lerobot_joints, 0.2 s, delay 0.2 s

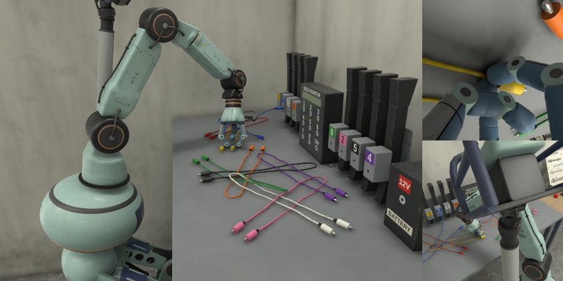R joints -22 16 107 -23 61 143, 389 84 3, -10 -34 -94, -27 -90 35, 14, tips 0 29 103, 8 -1 134, -8 -1 134. Torso joints 140. Base. Camera 197 -1059 447, 9 94 -33, 99 -12 -6
{"j1.pos": -21.9, "j2.pos": 16.4, "j3.pos": 106.7, "j4.pos": -23.4, "j5.pos": 61.3, "j6.pos": 142.8, "grip.pos": 10, "thumb_x.pos": 0.0, "thumb_y.pos": 28.7, "thumb_z.pos": 102.7, "index_x.pos": 8.0, "index_y.pos": -0.9, "index_z.pos": 134.2, "middle_x.pos": -7.8, "middle_y.pos": -1.3, "middle_z.pos": 134.1, "t1.pos": 139.7, "forward.pos": 0.0, "left.pos": 0.0, "turn_left.pos": 0.0}

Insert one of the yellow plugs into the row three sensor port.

{"j1.pos": -22.3, "j2.pos": 14.3, "j3.pos": 105.8, "j4.pos": -23.0, "j5.pos": 63.9, "j6.pos": 141.1, "grip.pos": 12, "thumb_x.pos": 0.0, "thumb_y.pos": 28.7, "thumb_z.pos": 102.7, "index_x.pos": -9.1, "index_y.pos": -2.9, "index_z.pos": 124.2, "middle_x.pos": 10.2, "middle_y.pos": -3.3, "middle_z.pos": 123.1, "t1.pos": 139.7, "forward.pos": -0.1, "left.pos": 0.0, "turn_left.pos": 0.0}
